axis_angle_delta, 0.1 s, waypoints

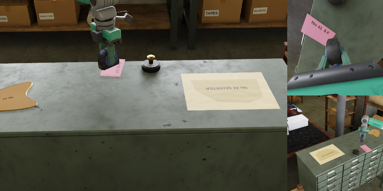R 390 -1 92, 0 0 -100, 65 -76 0, 32. Base. Camera 508 -1096 728, 0 81 -59, 100 -1 -1

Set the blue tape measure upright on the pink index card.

position: 0.7 1.3 -0.2; rotation: -0.01 0.00 1.00 5.8; gripper: 2.0
